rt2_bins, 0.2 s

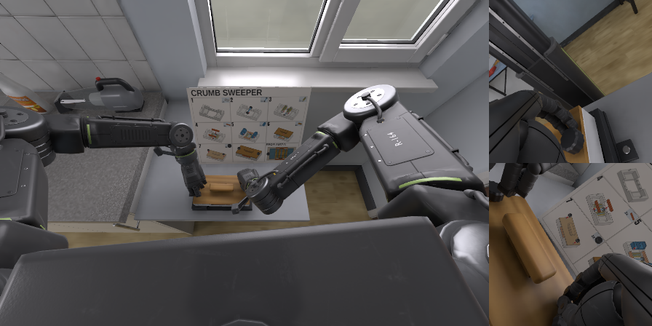R 331 -21 75, 2 0 -100, 95 31 2, 0, tips 20 41 97, 17 47 105, 3 43 104, -9 36 48, -18 35 43. L 345 151 78, 2 0 -100, 97 23 1, 40, tips 13 -13 105, 19 -65 105, 6 -66 105, -8 -34 56, -18 -33 50. Base. Head -5 62. Camera 120 -2 651, 47 -4 -88, -9 -100 0

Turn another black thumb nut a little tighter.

0 128 128 128 128 128 128 147 127 112 131 129 141 130 127 141 131 128 127 132 128 127 130 128 128 128 128 128 128 130 128 128 128 128 128 128 128 128 128 128 128 128 128 128 128 128 128 128 128 128
